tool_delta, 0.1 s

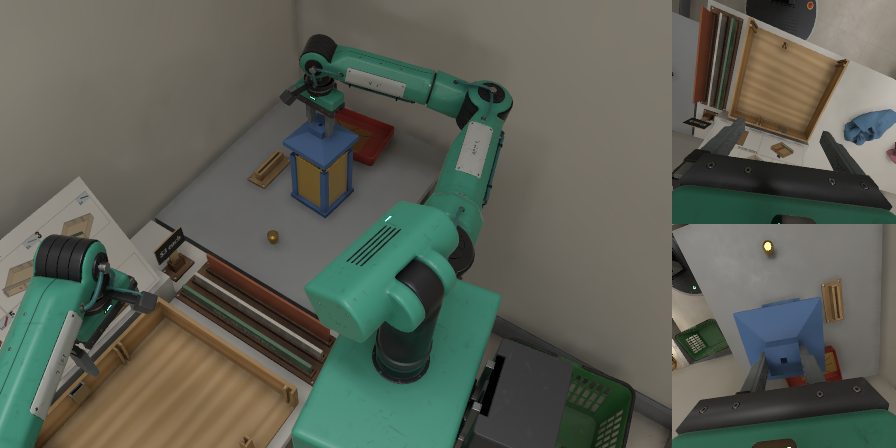R -31 1063 1110, 1 100 1, -78 0 63, 43. L -346 902 463, 0 100 0, -41 0 -91, 110. Base. Camera 1316, 0 79 61, 100 -1 0

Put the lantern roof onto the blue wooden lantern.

R500499525500500500490 L500500500500500500500 B500500500
